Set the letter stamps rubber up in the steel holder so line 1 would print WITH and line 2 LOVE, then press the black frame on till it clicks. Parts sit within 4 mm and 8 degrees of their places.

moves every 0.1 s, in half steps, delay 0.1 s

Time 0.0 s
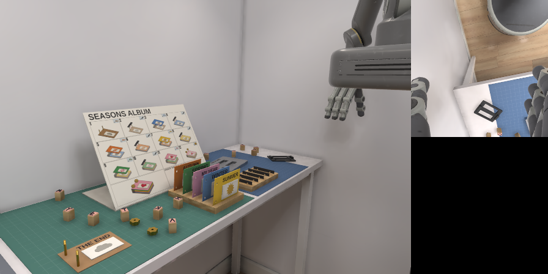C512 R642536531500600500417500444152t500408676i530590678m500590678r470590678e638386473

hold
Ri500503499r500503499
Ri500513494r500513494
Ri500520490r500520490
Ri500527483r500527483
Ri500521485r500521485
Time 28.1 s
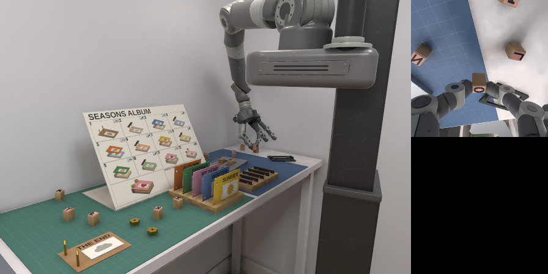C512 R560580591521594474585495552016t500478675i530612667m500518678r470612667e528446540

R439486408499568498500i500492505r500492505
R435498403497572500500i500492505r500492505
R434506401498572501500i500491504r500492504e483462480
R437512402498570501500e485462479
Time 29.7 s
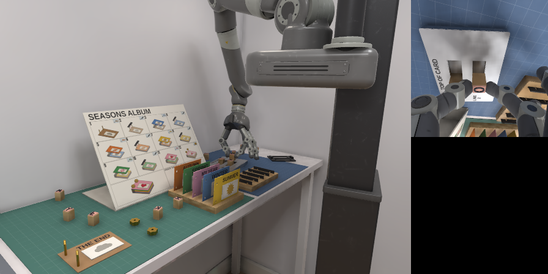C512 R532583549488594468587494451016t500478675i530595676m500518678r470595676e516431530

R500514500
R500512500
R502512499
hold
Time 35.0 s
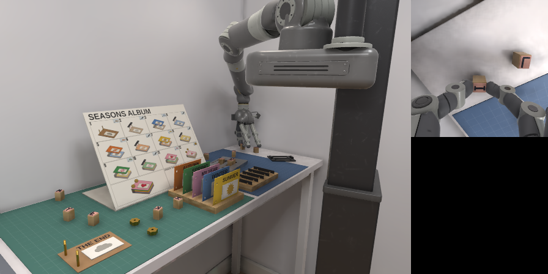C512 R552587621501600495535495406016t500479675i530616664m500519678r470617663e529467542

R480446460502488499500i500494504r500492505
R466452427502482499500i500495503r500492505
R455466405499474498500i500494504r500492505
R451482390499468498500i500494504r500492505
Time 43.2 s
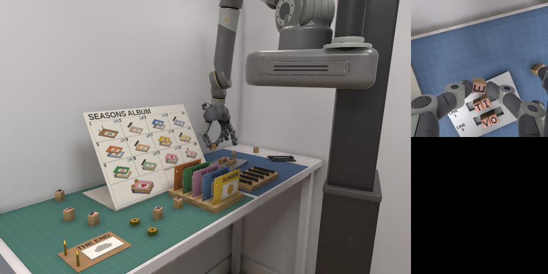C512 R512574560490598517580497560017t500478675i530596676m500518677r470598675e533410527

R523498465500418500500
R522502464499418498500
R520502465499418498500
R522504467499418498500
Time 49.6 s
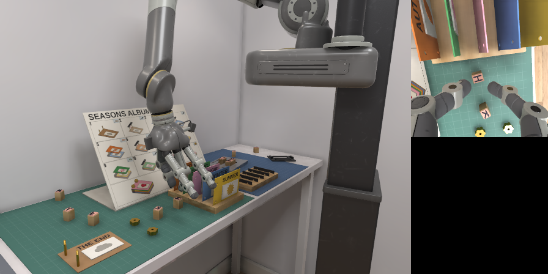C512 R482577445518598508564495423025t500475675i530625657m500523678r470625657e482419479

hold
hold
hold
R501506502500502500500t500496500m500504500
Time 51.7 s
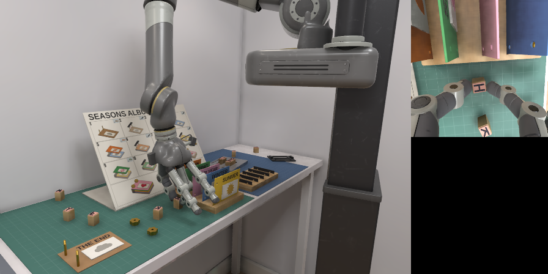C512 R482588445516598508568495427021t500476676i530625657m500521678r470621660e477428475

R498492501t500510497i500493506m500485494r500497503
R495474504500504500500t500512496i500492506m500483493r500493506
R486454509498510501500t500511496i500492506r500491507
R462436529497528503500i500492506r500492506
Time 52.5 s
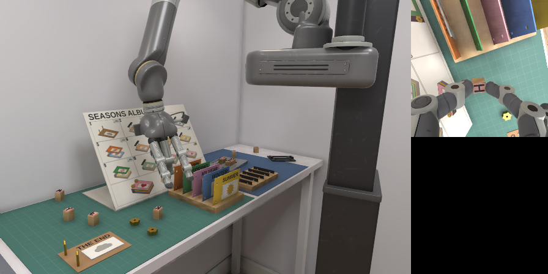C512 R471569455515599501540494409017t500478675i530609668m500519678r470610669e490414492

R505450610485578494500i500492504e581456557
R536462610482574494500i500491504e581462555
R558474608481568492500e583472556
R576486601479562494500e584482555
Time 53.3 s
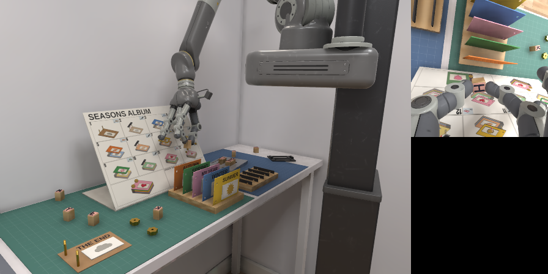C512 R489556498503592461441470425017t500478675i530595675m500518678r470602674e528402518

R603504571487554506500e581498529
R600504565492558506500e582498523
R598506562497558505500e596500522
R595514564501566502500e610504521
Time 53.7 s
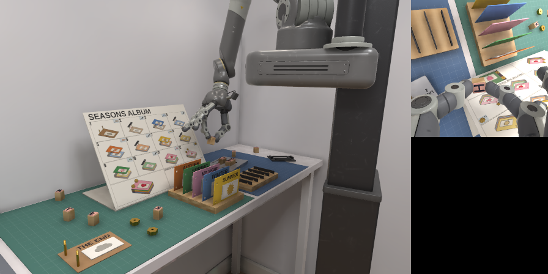C512 R511556514481587455418461459017t500478675i530595675m500518678r470602674e546401525

R590522571506574498500e615508514
R563536573508578488500e574514511
R527548571509576477500
R489552559506560469500e464522516
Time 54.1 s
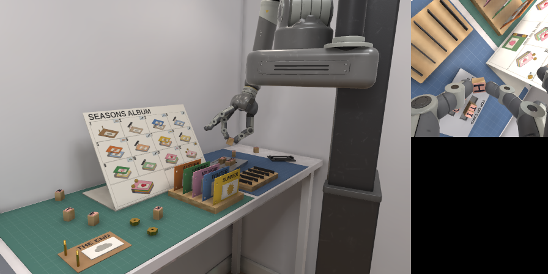C512 R529561530463589474407463508017t500478675i530595675m500518678r470602674e568404529

R463548543501540470500e419524515
R453544534500530472500e388526509
R450540528498526473500e374526498
R451532519499518477500
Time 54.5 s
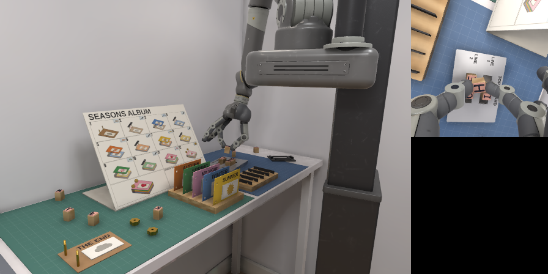C512 R525572541476596487411484542017t500478675i530595675m500518678r470602674e553409532

R461522512499510483500
R478508505
R494500502
hold
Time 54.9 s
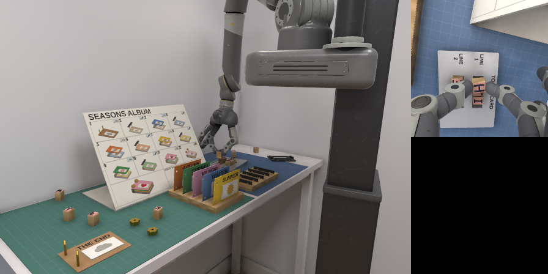C512 R517578544487598487414495551017t500478675i530595675m500518678r470602674e533414529

hold
R499500498501514502500
R499504498501526502500
R501514502502518499500
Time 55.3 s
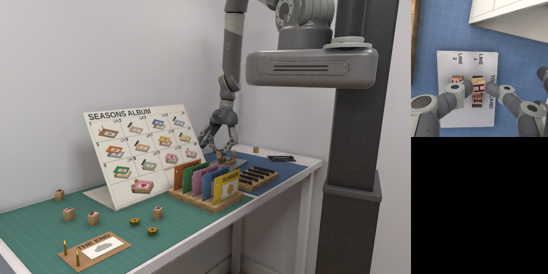C512 R517578544486598488416495555017t500478675i530595675m500518678r470602674e534414530

R500524503500506497500
R498526504497500497500
R501520504497500497500
R501516504499500496500
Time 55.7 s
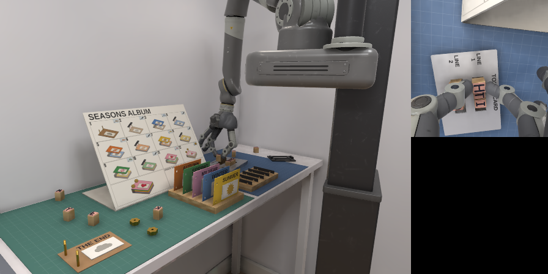C512 R518582545487598489421496561017t500478675i530595675m500518678r470602674e533417532

R498512501499500496500
R497510500
R500508500
hold
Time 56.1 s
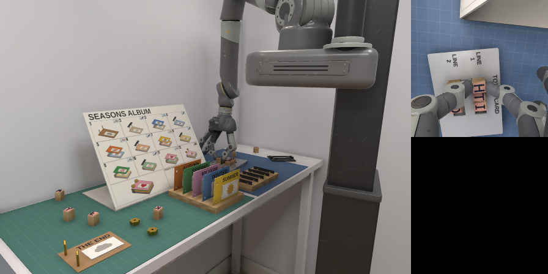C512 R517585545489599488421499561016t500478675i530595675m500518678r470602674e529420532

hold
hold
R499502498t500505498m500491497r500503498
Rt500501500m500499500r500501500
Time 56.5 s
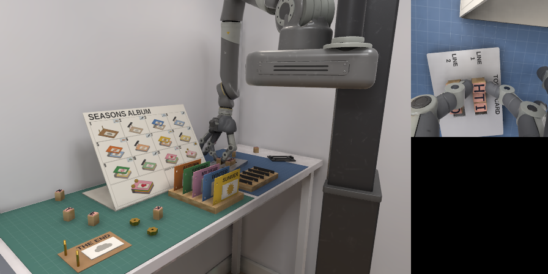C512 R518586546489599488421499561016t500478675i530595675m500518678r470602674e529421532

Rt500498500m500501500
Rt500497500m500502500r500501499
hold
R500498500i500502499m500502500
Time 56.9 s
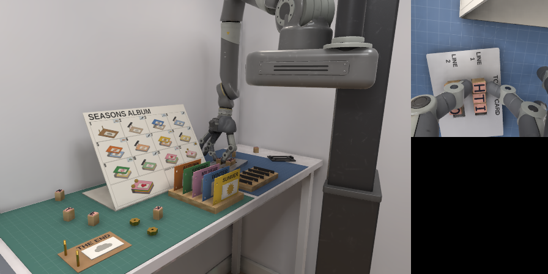C512 R518586545489599488421499561020t500477675i530595675m500520678r470602674e529421532

R498496501t500498500i500505498r500505497
R498494501
R500488500i500513493r500511493
R500478500i500519489r500514490
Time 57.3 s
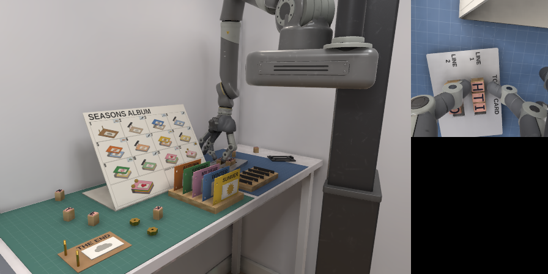C512 R517585546489599488421499561024t500475675i530598674m500522678r470604673e529421532

R498460501498504501500t500500501i500519488m500501500
R494440502500508503500i500513490r500509493
R486414501504520507500i500507494r500508494
R476394502506532511500i500505496e525408443
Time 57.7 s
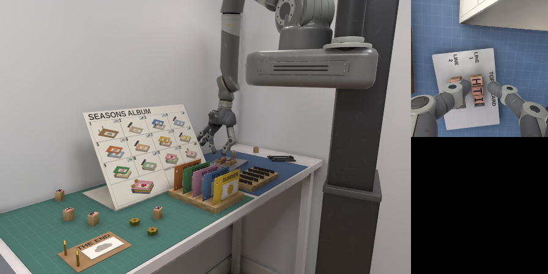C512 R517576546488599488423498564025t500474676i530620661m500523678r470619662e530413527

R469386497507538512500r500503497e522404430
R461388488507538512500r500502498
R454394476509534511500i500501499r500502498
R447400464508528509500r500504496
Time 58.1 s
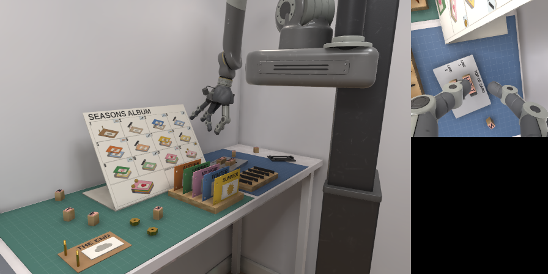C512 R511555546478598498441489580025t500475676i530624658m500523678r470622659e536392513

R438410447506520508500
R434420435507510505500
R430434425505502503500r500504496
R430446418504494502500e504468414
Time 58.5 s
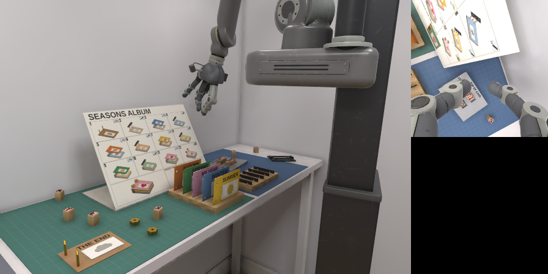C512 R497531534472596509458479588025t500475676i530625657m500523678r470622659e538376489

R429458414504486499500e509476433
R427466412504480499500e508484447
R427474412502476499500e500490459
R427480412500472497500e490496466
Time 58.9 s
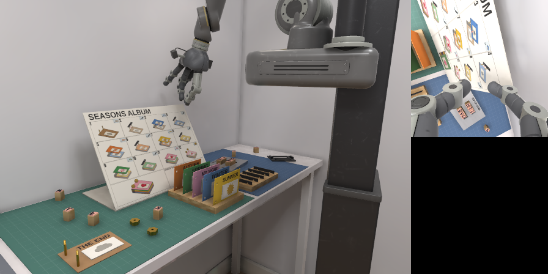C512 R481521515471595511450475583025t500475676i530625657m500523678r470622659e539371473

R425486412502468496500e480500470
R424494407502464496500
R421498407503462495500
R421502407503460495500
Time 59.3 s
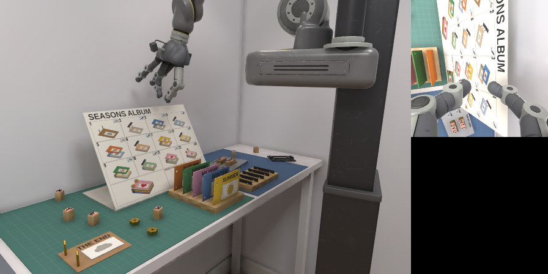C512 R465518495472596505431476568025t500475676i530625657m500523678r470622659e535371466

R419508408503458495500
R419514411505458493500
R419520414505456493500
R417524415506456492500
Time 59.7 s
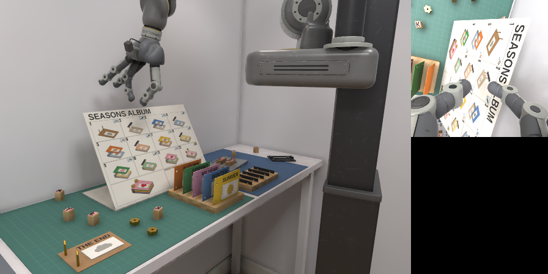C512 R449519476476597501414478545025t500475676i530625657m500523678r470622659e523375459

R415532419506456492500
R415540422509456492500
R415548428512456493500
R415554435515456493500
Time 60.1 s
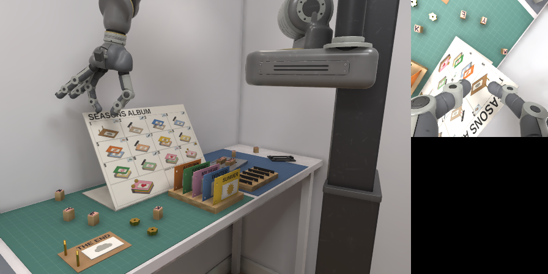C512 R428527455484599500402484508025t500475676i530625657m500523678r470622659e506385453

R416564445516454494500
R417574457517450496500
R423586473518448500500
R431596489520446502500
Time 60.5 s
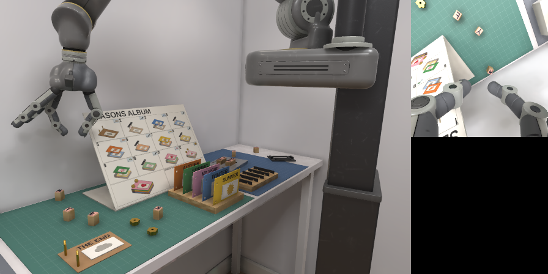C512 R412539444488599506404490475025t500475676i530625657m500523678r470622659e488403444

R444602510519444508500
R456604531517446512500
R468600550514452514500
R476592562511460514500
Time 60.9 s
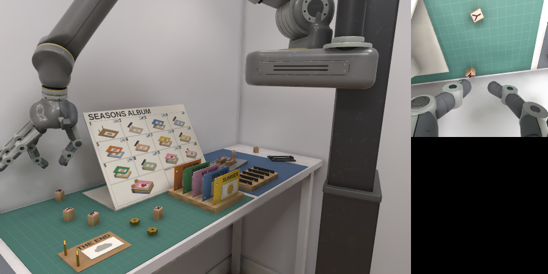C512 R396564443481597515426496433025t500475676i530625657m500523678r470622659e476424440

R486572556507470512500
R493546542505482509500
R499520524502492506500
R500504510
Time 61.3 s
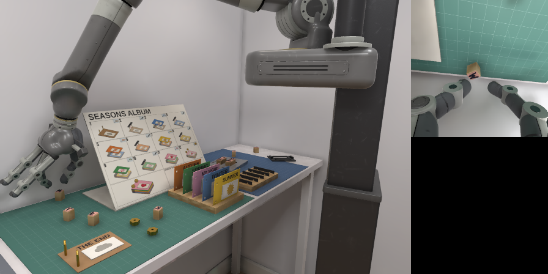C512 R392579453471594516443496418025t500475676i530625657m500523678r470622659e472436444

hold
hold
hold
R500500500
R501502502t500495500m500505500
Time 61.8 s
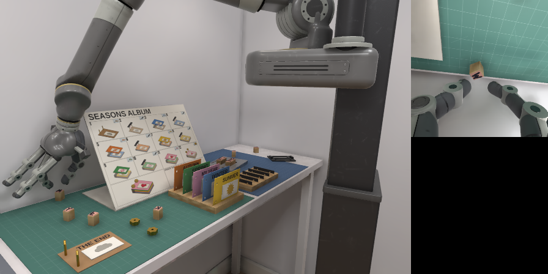C512 R392581455469594516445496416025t500475676i530625657m500523678r470622659e472436444

R501508507
R501516507
R501526504
R500528503
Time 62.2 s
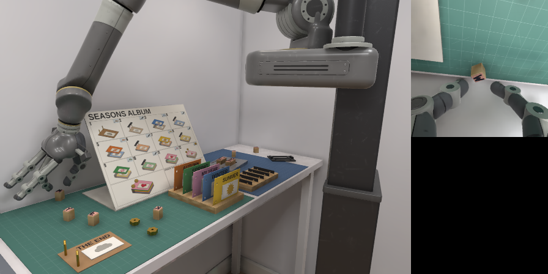C512 R392583456469594516445496416034t500470676i530625657m500528678r470622659e471437444

R500522500
R500514500
hold
R500500500
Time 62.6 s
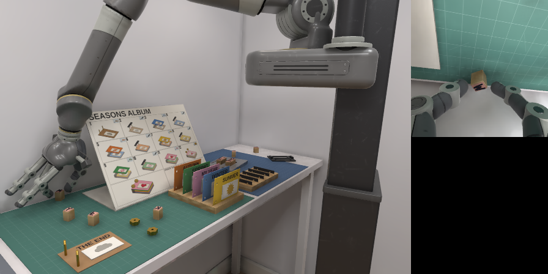C512 R392588456469594516445496417035t500470676i530625657m500528679r470622659e470442444

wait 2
R500500500500498500500t500506500m500494500r500503497
R503500500
R503500500t500506500m500494500
Rt500506500m500494500r500503497
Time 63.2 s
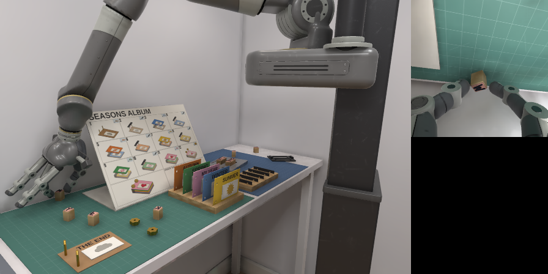C512 R392588456469594515446496416028t500473676i530625657m500524679r470621660e470442444

Rt500502499m500497499
Rt500506498i500497502m500491497r500502498
Rt500510496i500493506m500485494r500498501
Rt500512496i500493506m500482493r500495504
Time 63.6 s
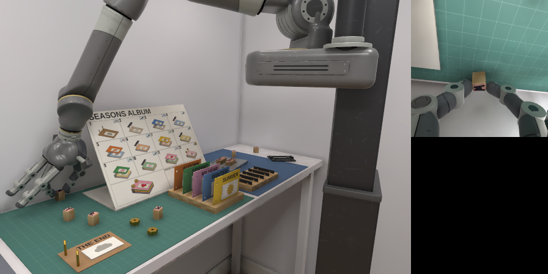C512 R392588456469594515446496416019t500477676i530624658m500520678r470620661e470442444

R500498500i500492506r500494505
R500492500i500492506r500495503
R501472494502502499500i500492506r500496502
R504450483502504496500i500492505r500496502
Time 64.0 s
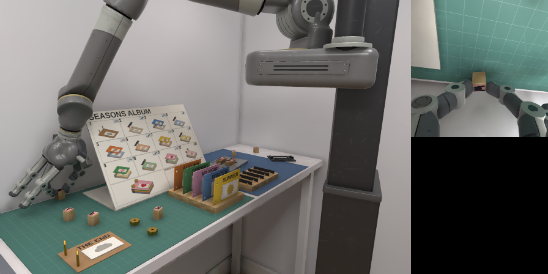C512 R392587456469594515446496416017t500479675i530614665m500519678r470611668e471441444

R515428459505512488500i500492505r500492505
R524412438510522481500i500492505r500492505
R539406431512526477500i500492504r500493504
R555408441509528477500
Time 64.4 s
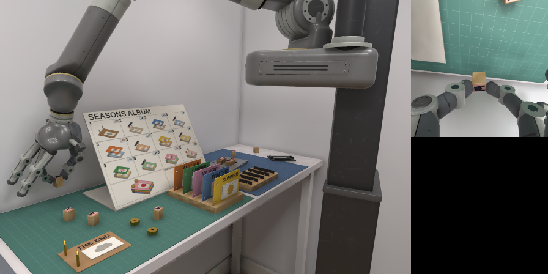C512 R396572448478595522438504421017t500479675i530605672m500519678r470603673e474431437

R574410467503526479500
R587418493500522482500i500495502r500497501
R596426516497518487500
R601434531495516491500
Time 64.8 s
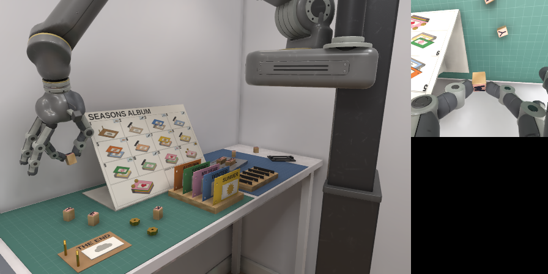C512 R411553441496596528427516434017t500479675i530598675m500519678r470599675e482415431

R605442546494514492500r500497501
R606450553492514494500
R604456560492514496500e560428541
R602460564490512498500e564434543
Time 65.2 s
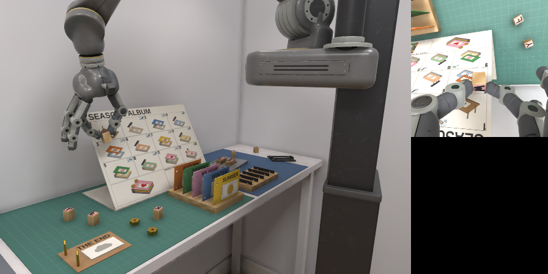C512 R434539450503597523421516441017t500479675i530595676m500519678r470595676e495396439

R603464568490512498500e565440550
R603470571490512498500
R602476574492512499500
R602480574492514499500
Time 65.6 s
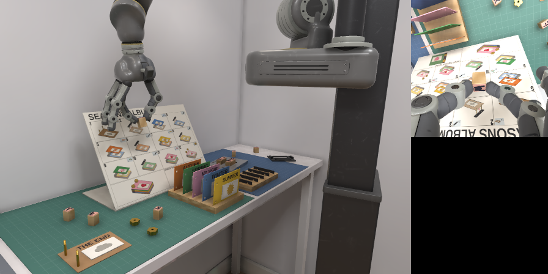C512 R456531465504599515416512447017t500479675i530595676m500519678r470595676e510382450

R601484575493514501500
R599488579493512504500
R599492579493512504500
R598496578493514504500
